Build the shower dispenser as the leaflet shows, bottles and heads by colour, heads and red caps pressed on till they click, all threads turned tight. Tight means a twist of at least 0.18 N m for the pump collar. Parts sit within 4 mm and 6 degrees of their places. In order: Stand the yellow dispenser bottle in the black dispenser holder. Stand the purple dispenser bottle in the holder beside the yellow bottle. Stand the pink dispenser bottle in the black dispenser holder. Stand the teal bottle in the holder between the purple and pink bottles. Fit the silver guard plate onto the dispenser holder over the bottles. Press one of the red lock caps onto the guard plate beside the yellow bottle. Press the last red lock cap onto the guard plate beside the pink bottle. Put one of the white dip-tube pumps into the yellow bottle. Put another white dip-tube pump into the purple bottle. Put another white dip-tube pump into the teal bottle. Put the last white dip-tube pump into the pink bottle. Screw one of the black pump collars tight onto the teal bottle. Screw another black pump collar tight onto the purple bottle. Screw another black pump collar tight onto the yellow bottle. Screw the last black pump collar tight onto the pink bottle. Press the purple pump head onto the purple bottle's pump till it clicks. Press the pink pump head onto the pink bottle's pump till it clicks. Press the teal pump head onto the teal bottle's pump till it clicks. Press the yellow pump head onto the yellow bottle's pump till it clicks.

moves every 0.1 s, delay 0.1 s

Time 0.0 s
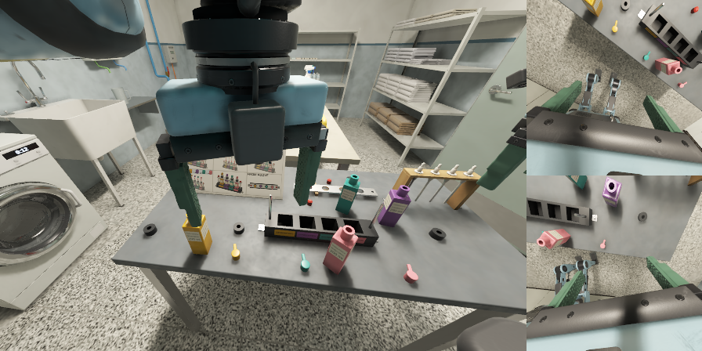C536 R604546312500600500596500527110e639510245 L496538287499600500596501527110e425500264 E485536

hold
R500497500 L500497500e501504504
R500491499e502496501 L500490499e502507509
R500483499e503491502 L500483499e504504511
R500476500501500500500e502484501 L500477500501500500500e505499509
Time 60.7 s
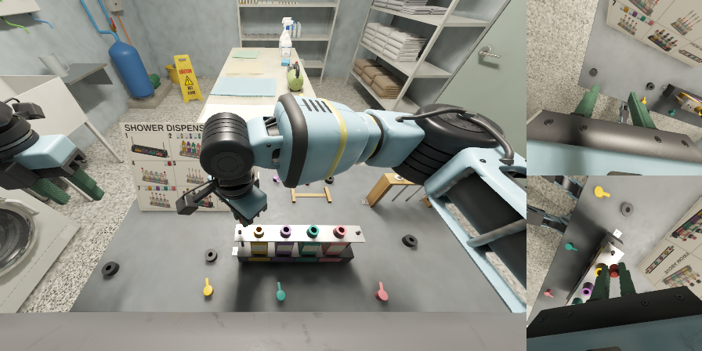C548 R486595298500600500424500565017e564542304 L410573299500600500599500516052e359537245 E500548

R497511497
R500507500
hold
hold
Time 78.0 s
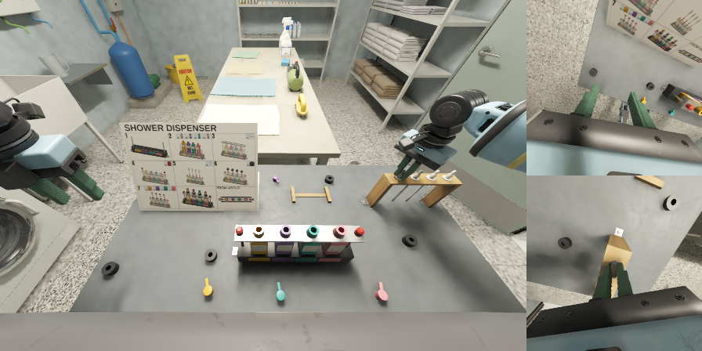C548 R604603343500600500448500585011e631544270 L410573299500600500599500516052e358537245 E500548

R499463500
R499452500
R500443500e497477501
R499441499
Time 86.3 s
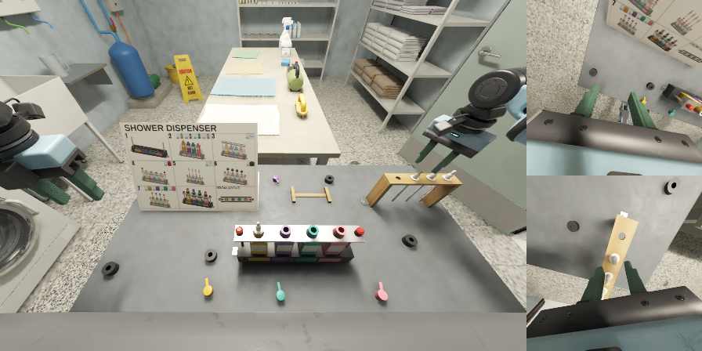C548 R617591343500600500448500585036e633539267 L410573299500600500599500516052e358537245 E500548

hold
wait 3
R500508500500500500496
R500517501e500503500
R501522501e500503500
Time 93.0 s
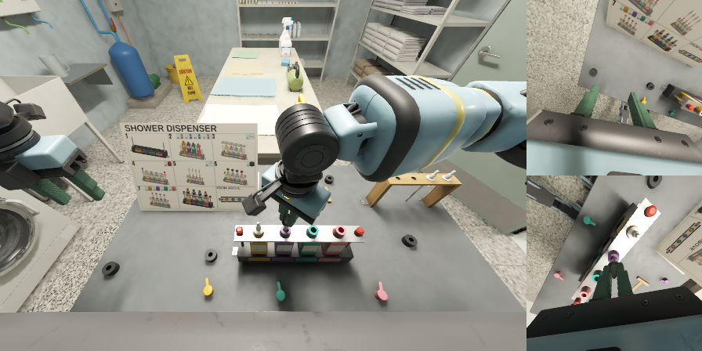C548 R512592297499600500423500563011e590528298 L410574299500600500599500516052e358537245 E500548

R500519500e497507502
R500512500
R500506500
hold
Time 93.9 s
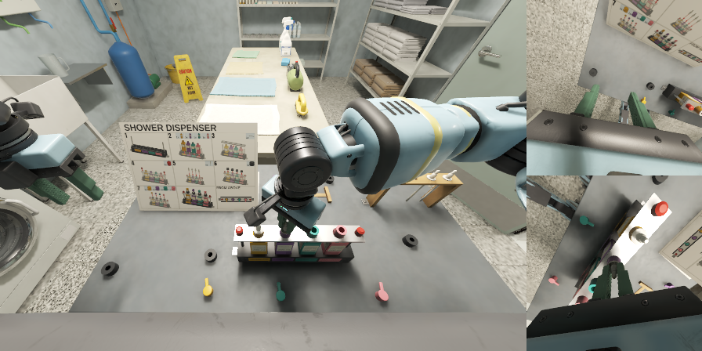C548 R512598296500600500423500563019e589532299 L410573299500600500599500516052e358537245 E500548

hold
R500494500
R500484500
R506474502500501500500
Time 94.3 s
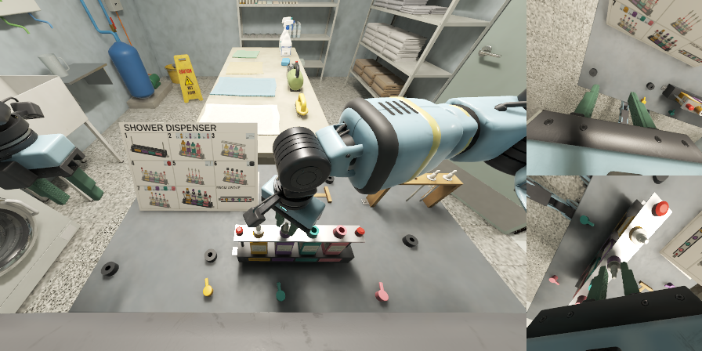C548 R512598296500600500423500563024e589531299 L410573299500600500599500516052e358537245 E500548

R518468507
R534474512500503501503e533489483
R548489517500504501500e544496477
R557499521500504500500
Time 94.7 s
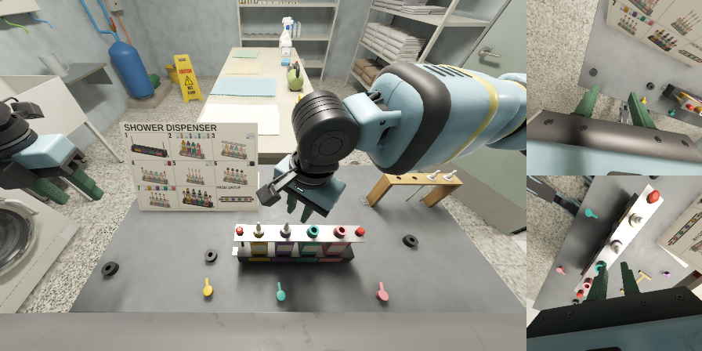C548 R520586300500600500424500565024e598526295 L410573299500600500599500516052e359537245 E500548

R559502522500505500500
R558502522500505500505
R557503522500505499500e535507470
R558503522500505499500e529506471
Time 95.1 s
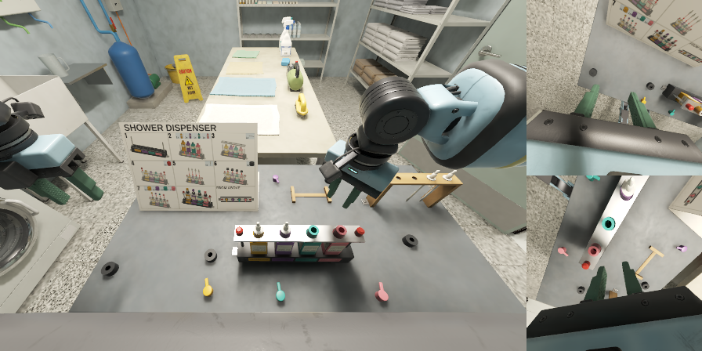C548 R545586310499600500429499570029e618530282 L410573299500600500599500516052e358537245 E500548

R557502522500505500500e526508472
R558503521500505500500e522508474
R558503521500504499500e517507478
R557501522500504499504e514505480
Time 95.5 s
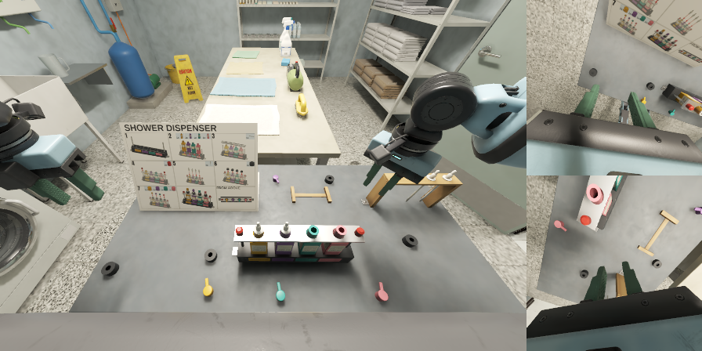C548 R571587320499600500434500576029e630533269 L410573299500600500599500516052e358537245 E500548

R558501522500505500500e510505485
R558503522500505500500e508503487
R558504522500505499500
R556501522501505499500
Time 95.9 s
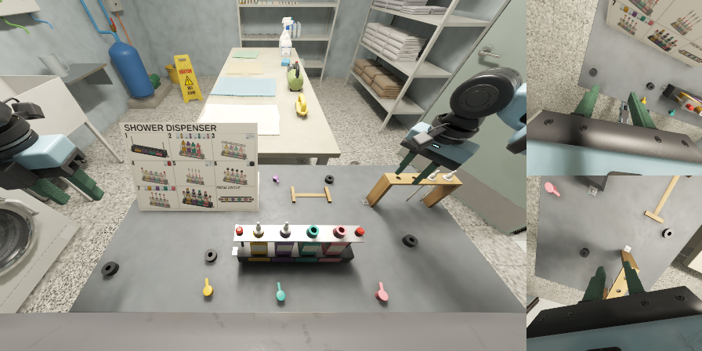C548 R596589330499600499440500580033e635535263 L410573299500600500599500516052e358537245 E500548

R554502521500504500500
R549502519500504500503
R540502516501503499500
R528502512501502499500e496497506
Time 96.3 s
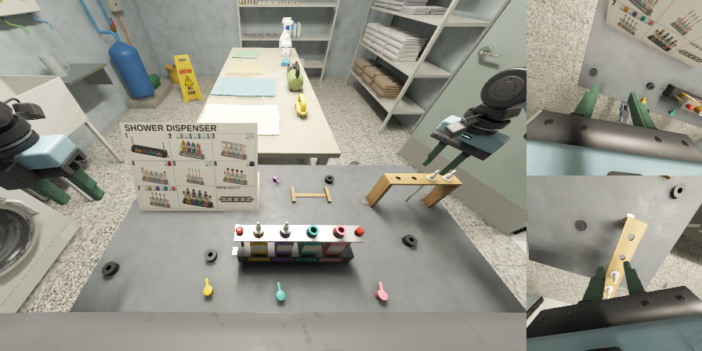C548 R620590339499600499445500584035e635537263 L410573299500600500599500516052e358537245 E500548

R517505508
R509504504500501500500
R503503502
hold
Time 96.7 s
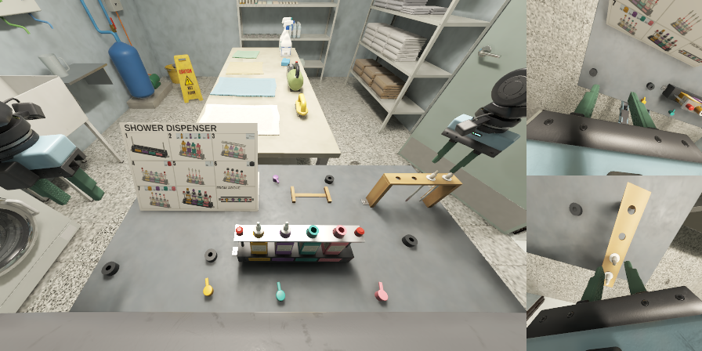C548 R629591343500600500447500585036e634537266 L410573299500600500599500516052e358537245 E500548

hold
hold
hold
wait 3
R500508500500500500496
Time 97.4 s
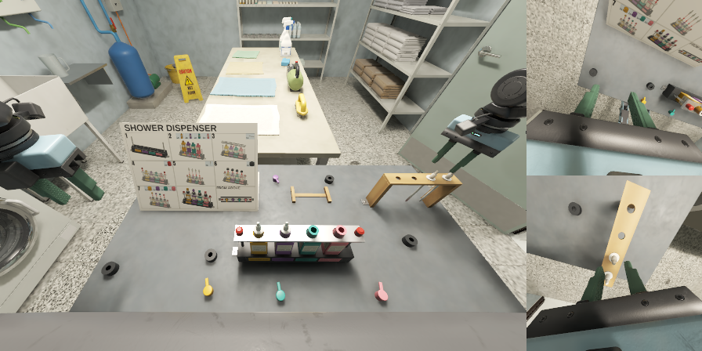C548 R629591343500600500447500585036e633537266 L410573299500600500599500516052e358537245 E500548

R500516500
R500521500500500500496
R500521500
R500517500500500500497
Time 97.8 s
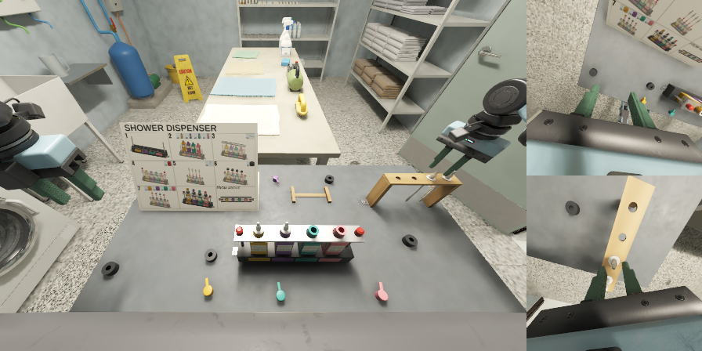C548 R629597343500600500447500585028e633539266 L410573299500600500599500516052e358537245 E500548

R500511500
R500505500
hold
R500500500500500499496
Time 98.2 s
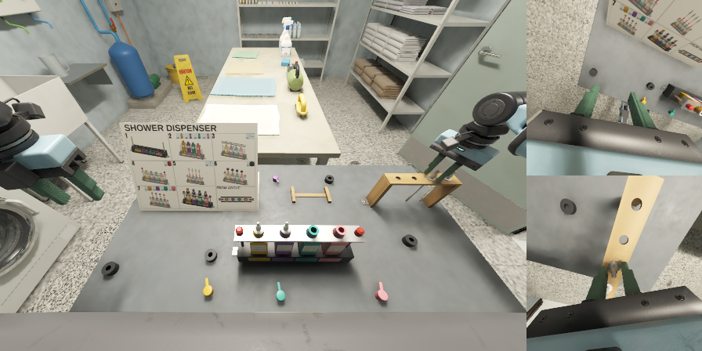C548 R629603343499600500447500585025e634541266 L410573299500600500599500516052e358537245 E500548

hold
R500500500500500500496
hold
R500500500500500500496
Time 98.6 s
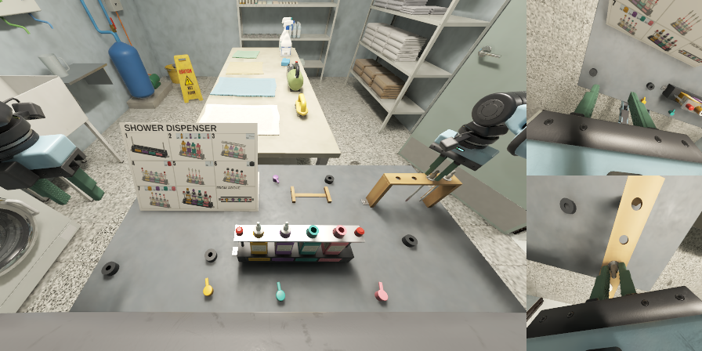C548 R629603343500600500447500585017e634541266 L410573299500600500599500516052e358537245 E500548

hold
R500500500500500500497
hold
R500500500500500500497
hold
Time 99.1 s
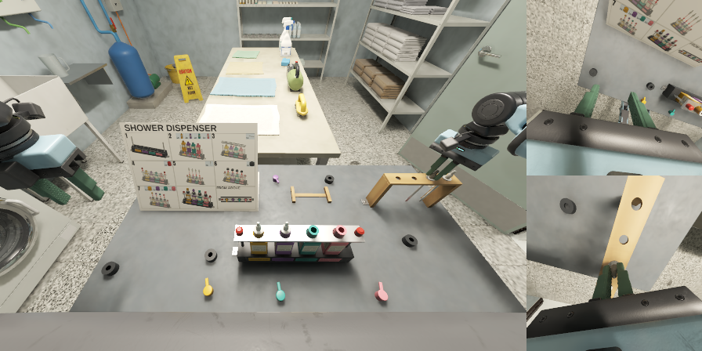C548 R629603343500600500447500585012e634541266 L410573299500600500599500516052e358537245 E500548

hold
hold
R500489500
R500476500
R500460500
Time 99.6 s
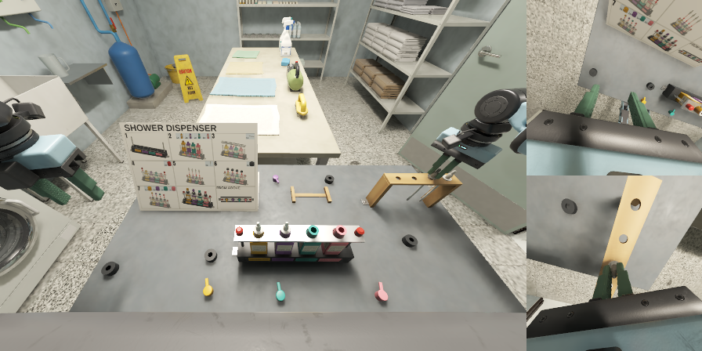C548 R629599343500600500447500585011e633540266 L410573299500600500599500516052e358537245 E500548

R500449500e498482499
R499442500e496477502
R497440499e494478503
R487446493500499500500e497482500
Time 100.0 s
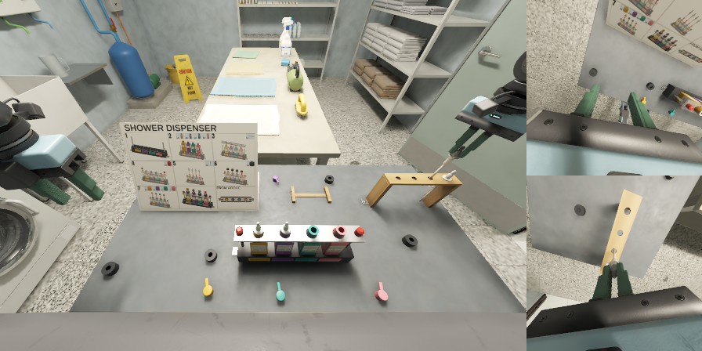C548 R629576343500600500448500585011e633533266 L410573299500600500599500516052e358537245 E500548

R473456488500497500500e499484496
R459475481500496500500e503490493
R447492476499495500500
R442497475500495501500
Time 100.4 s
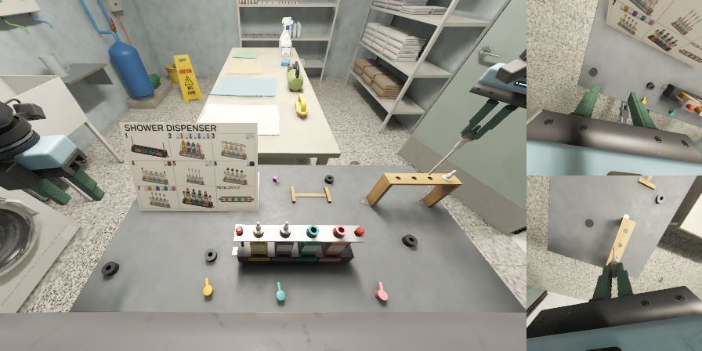C548 R615561337501600500444500583011e633526264 L410573299500600500599500516052e358537245 E500548

R442499475500495501500
R442499474499494500500e497495503
R441499474499494500500e494493507
R441499475500495501500e492493510
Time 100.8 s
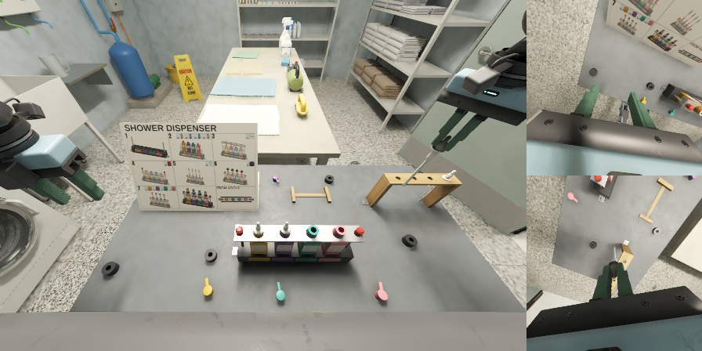C548 R590560325501600500437500577011e633526263 L410573299500600500599500516052e358537245 E500548

R441500475500495501500e488491514
R441499474499494501500e484487517
R440499474499494501500
R440498475500495501500
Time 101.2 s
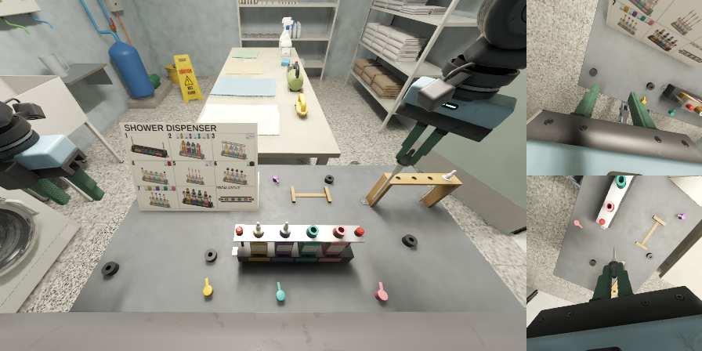C548 R565559313501600500431500572011e628521269 L410573299500600500599500516052e358537245 E500548

R441499475500495501500
R444499476500495501500e467483524
R448499477499495501500e466482521
R457503481499496501500
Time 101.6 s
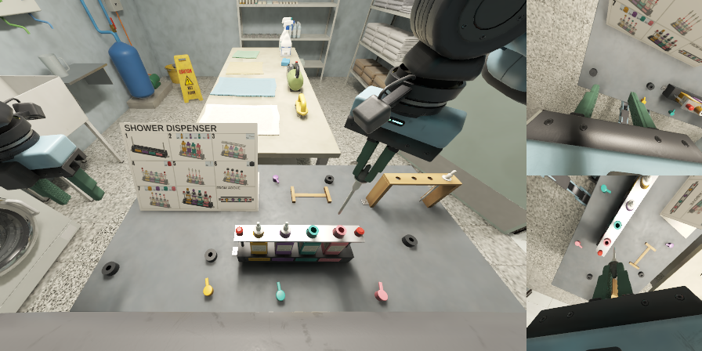C548 R540558302500600501425500566011e616515279 L410573299500600500599500516052e358537245 E500548

R469508487500497501500
R483511493
R494511498
R499507500
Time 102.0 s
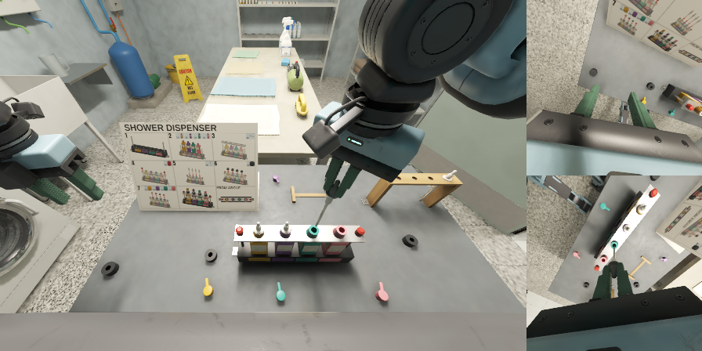C548 R529562296500600500423500564011e606512285 L410573299500600500599500516052e359537245 E500548

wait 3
R500500500
hold
hold
R500508500
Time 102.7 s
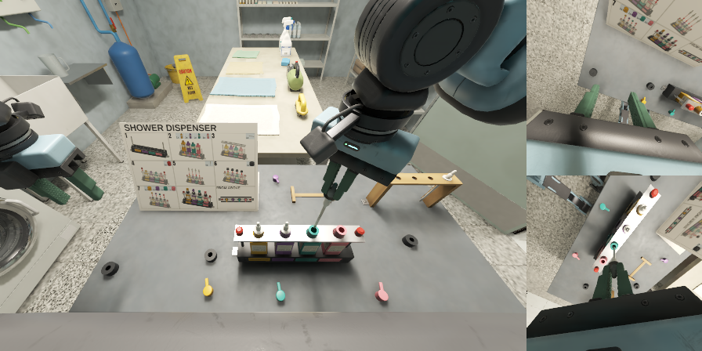C548 R529563296499600500423499564011e606513286 L410573299500600500599500516052e358537245 E500548

R500517501
R500525501e499509504
R500531501e499512505
R500537500e500516506
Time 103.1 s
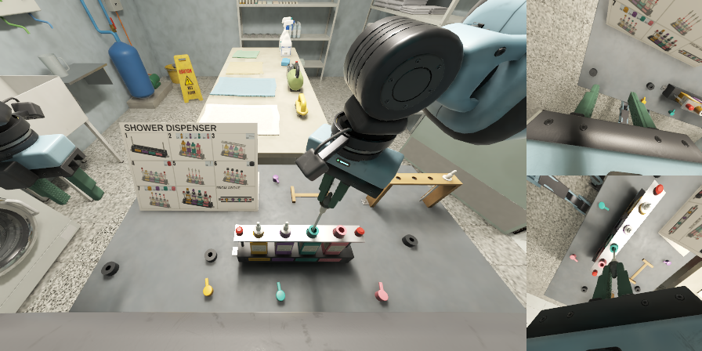C548 R529571297500600500423500564011e606516287 L410573299500600500599500516052e358537245 E500548

R501541500e501519506
R501538501500500500500
R500532500
R499527500
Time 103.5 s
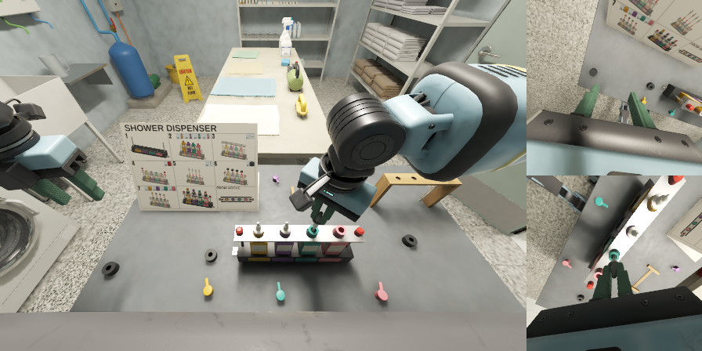C548 R529588297500600500423500564011e606524290 L410574299500600500599500516052e358537245 E500548

R500524500
R500518500
R500512500
R500506500
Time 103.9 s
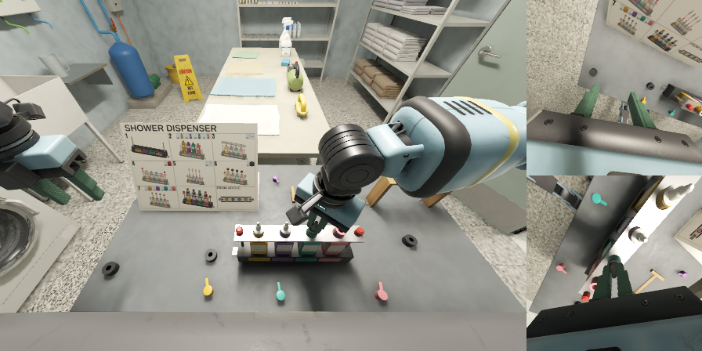C548 R529598297500600500423500564011e605530291 L410573299500600500599500516052e358537245 E500548

R500502500
hold
hold
R500501500500500500513
hold
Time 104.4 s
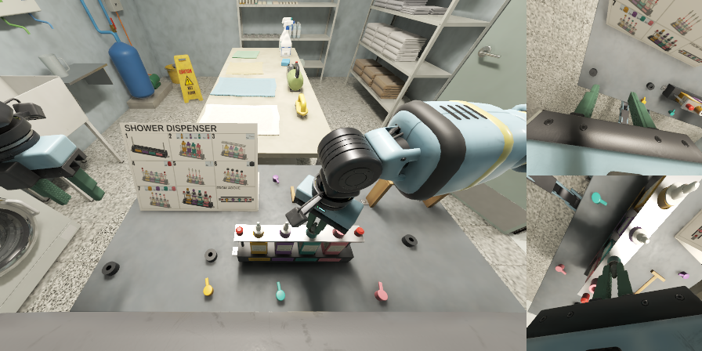C548 R529599297500600500423500564013e605531292 L410573299500600500599500516052e358537245 E500548

hold
hold
R500494500
R500484500
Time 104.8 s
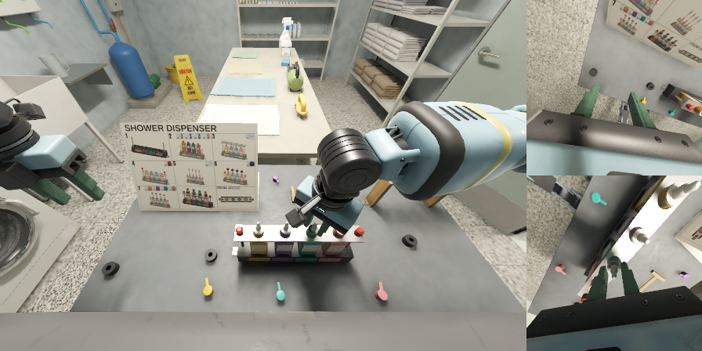C548 R529599297500600500423500564024e605531292 L410573299500600500599500516052e358537245 E500548

R505474502500502500500e506484493
R513468505500506500500e512481488
R527473511500514500503e524489480
R544488517500523500500e535501473
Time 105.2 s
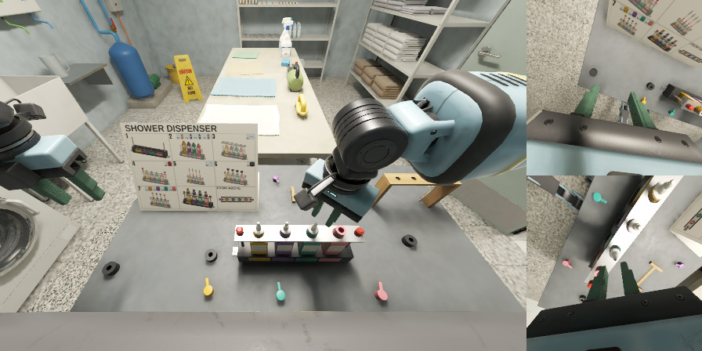C548 R533587299500600500427499569024e608525289 L410574299500600500599500516052e359537245 E500548

R555499521500527500500e541507467
R558503522500528500500e535509467
R557503522500529500500e530509468
R557503522500529500500e526511470
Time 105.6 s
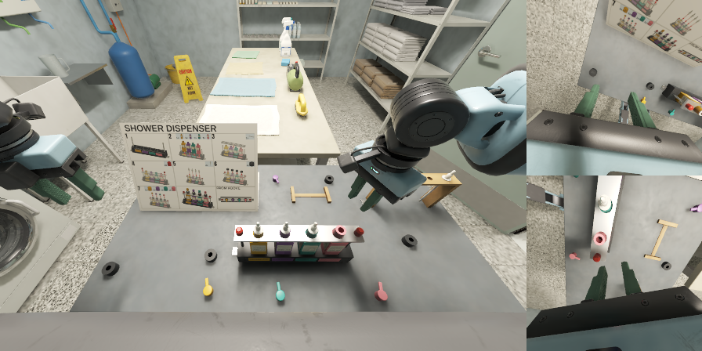C548 R556586308500600500461500592027e624527275 L410573299500600500599500516052e358536245 E500548

R557502522500528500503e520508473
R557503522500528499500
R557503522500528499500
R556502522500529500500
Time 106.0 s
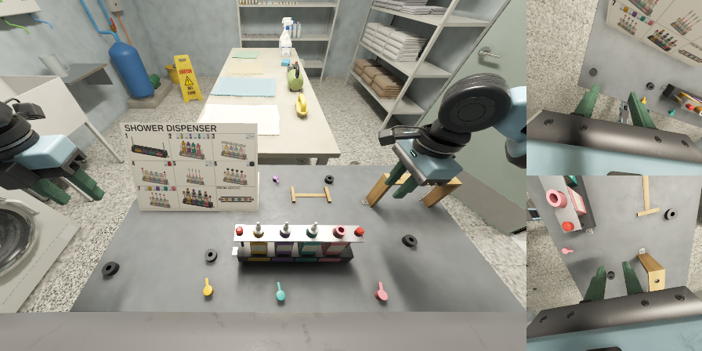C548 R581587318500600500504500600030e634531263 L410573299500600500599500516052e358537245 E500548

R556502523500529500503
R557502523500528500500
R557502522500528499500e502500497
R556503522500529499500e499498502
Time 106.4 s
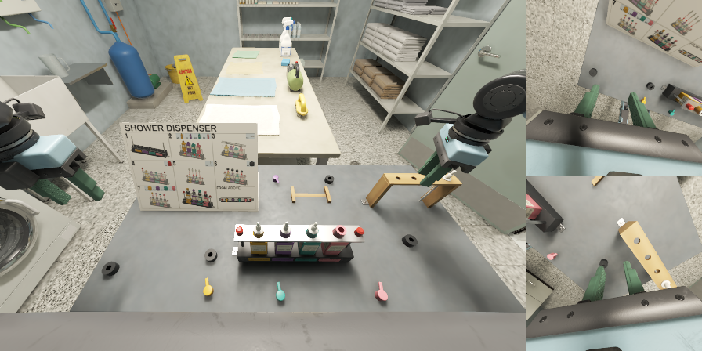C548 R607588329499600499546501589033e638534258 L410573299500600500599500516052e358537245 E500548

R554502523501528499500
R553502522501527499500
R547501520501524500503
R539502517500520500500
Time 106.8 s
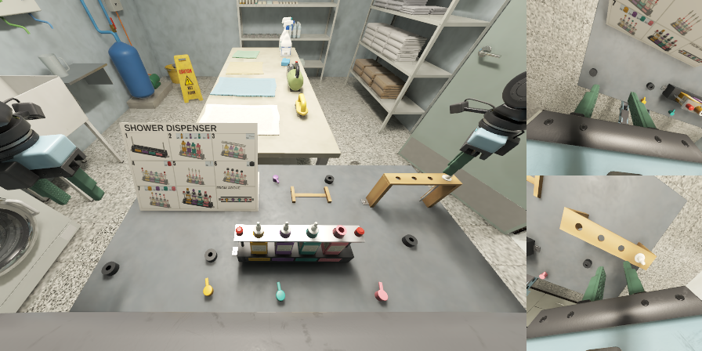C548 R631589338500600500579500561033e636534260 L410573299500600500599500516052e358537245 E500548

R528502513500514499500
R516504509501508499500
R507505505501504499500
hold
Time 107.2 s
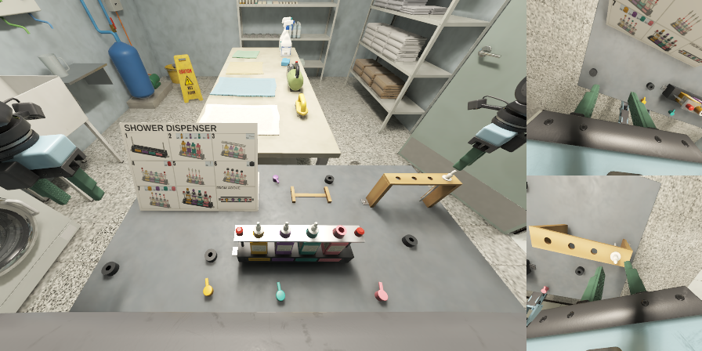C548 R642591343500600500589500545036e633535266 L410573299500600500599500516052e358537245 E500548

R500500501
hold
hold
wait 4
R500508500500500500496
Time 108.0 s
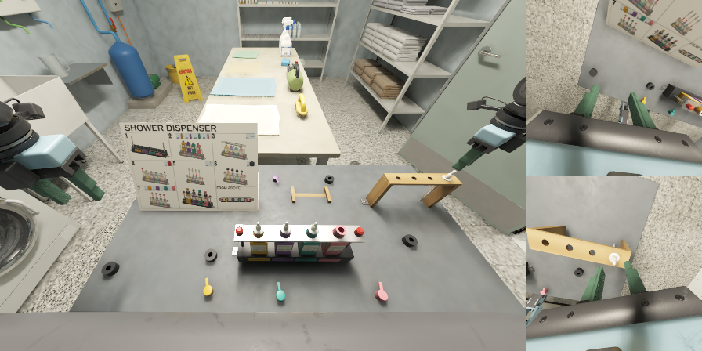C548 R642591343500600500589500545036e633535266 L410573299500600500599500516052e358537245 E500548

R500517500e500502500
R501522500500500500495
R500522500
R500518499
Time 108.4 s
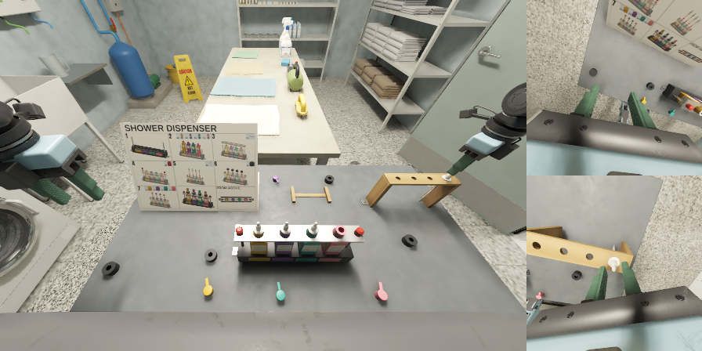C548 R642599343500600500589500545027e633537267 L410573299500600500599500516052e358537245 E500548

R500511500
R500505500
hold
hold
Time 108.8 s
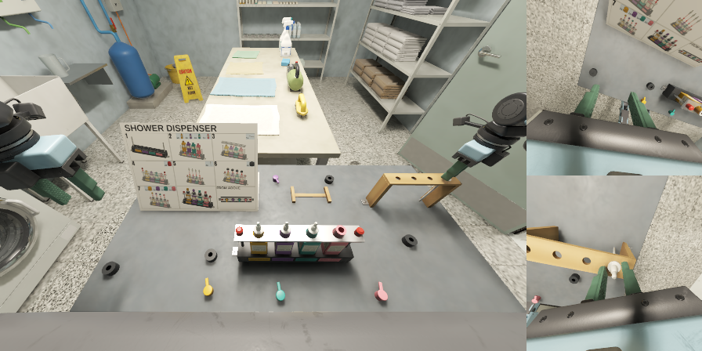C548 R642603343500600500589500545027e633539267 L410573299500600500599500516052e358537245 E500548

R500500500500500500496
hold
R500500500500500500496
hold
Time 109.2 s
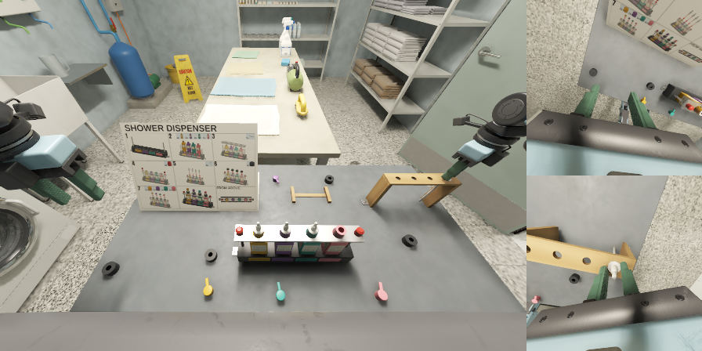C548 R642603343500600500589500545019e633539267 L410573299500600500599500516052e358537245 E500548

R500500500500500500496
hold
R500500500500500500496
hold
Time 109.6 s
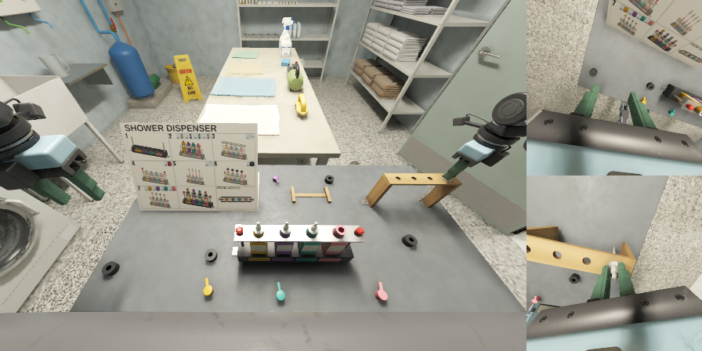C548 R642603343500600500589500545012e633539267 L410573299500600500599500516052e358537245 E500548

R500500500500500500497
hold
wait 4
R500489500
R500477500
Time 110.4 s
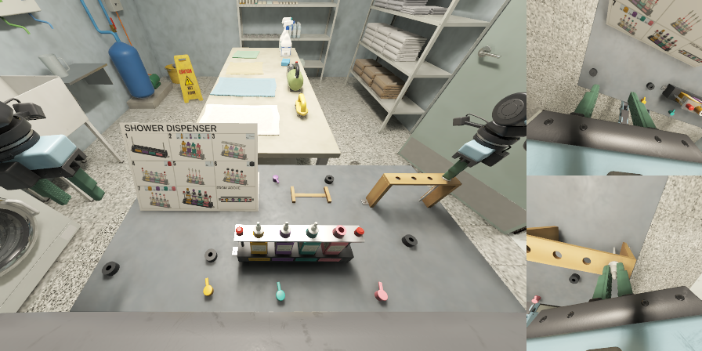C548 R642603343500600500589500545011e633539267 L410573299500600500599500516052e358537245 E500548

R500462500
R500451499
R500443500e496478502
R498441499e493475503
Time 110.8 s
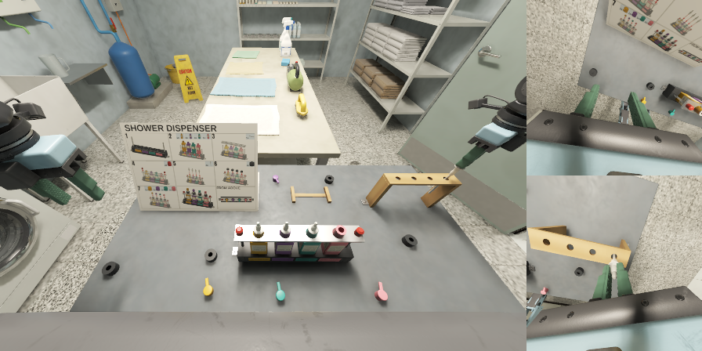C548 R642587343500600500589500545011e633534266 L410573299500600500599500516052e358537245 E500548

R488445495e496479498
R477454489e501485491
R463472483500499500500e507491485
R452490477e511499481
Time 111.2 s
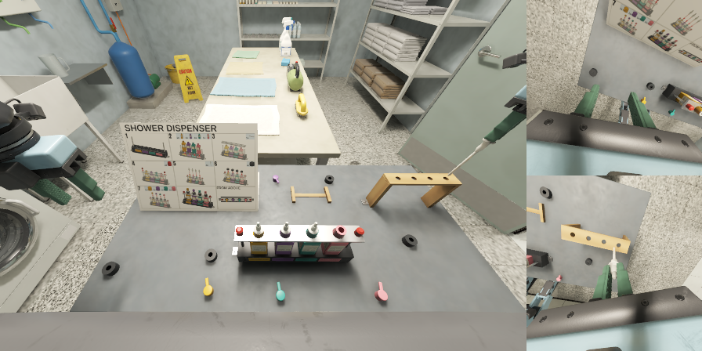C548 R637563341501600501589499545011e632525265 L410574299500600500599500516052e358537245 E500548

R446499475499499501500e510502483
R443499475499499501500e506500489
R443499474500499500500e504500492
R443499474500499500500e501498497
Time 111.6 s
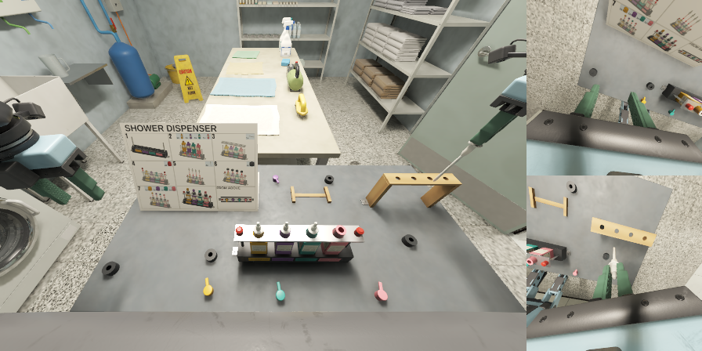C548 R614560330501600500589499546011e636525258 L410573299500600500599500516052e358537245 E500548

R443498474499499501500e498496502
R442499475499498501500e495493506
R442499475e492491510
R442498474500499501500e489488513
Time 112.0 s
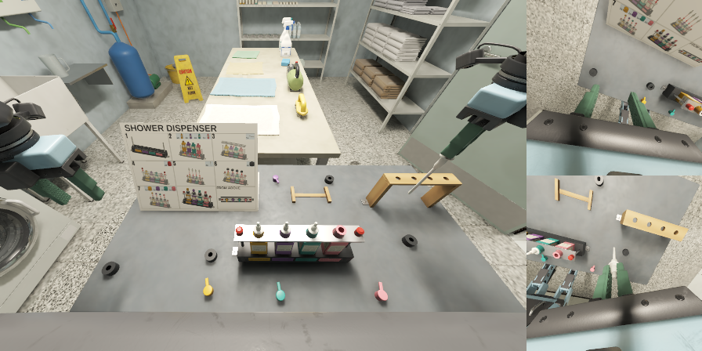C548 R590559318501600500588499548011e635522258 L410573299500600500599500516052e358537245 E500548

R442498474500499501500e486486516
R442499475e482485520
R445499476499499501500e479483521
R449500477499498501500e477482520
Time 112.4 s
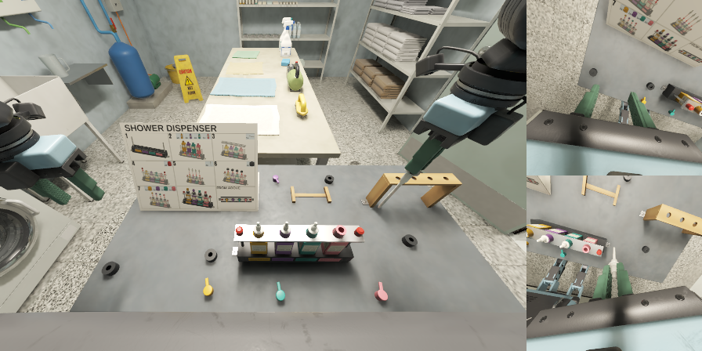C548 R565558307501600501587499549011e629517265 L410573299500600500599500516052e358537245 E500548

R458503481e478486518
R468508486e483492515
R481511493
R493512498
